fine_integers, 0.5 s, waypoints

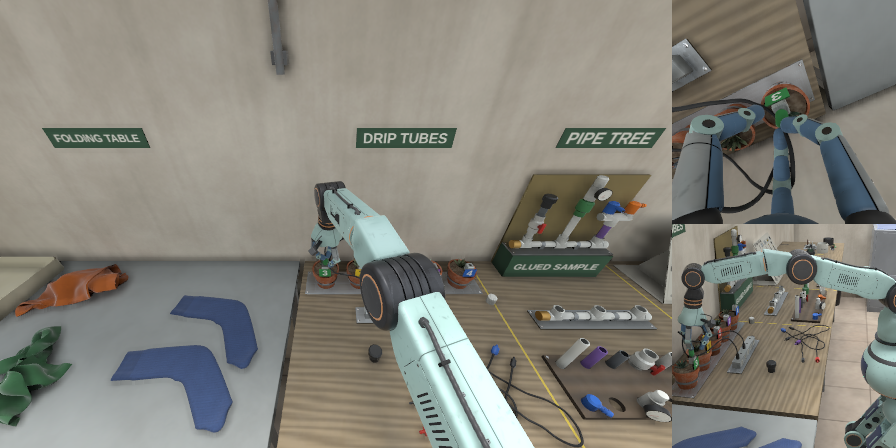R 674 245 984, 12 9 -99, 80 58 15, 18, tips 0 -34 147, 4 2 143, -12 3 146. Base. Camera 58 209 1551, 82 0 -57, 0 -100 0
67386,24486,98440,14012,27274,2052,1814,0,-3404,14655,426,188,14348,-1226,256,14609,0,0,0

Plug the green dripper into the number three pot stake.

67063,23982,96799,14041,27351,1851,2190,0,-3380,14637,-1573,-632,12953,-510,273,14508,11,-3,0
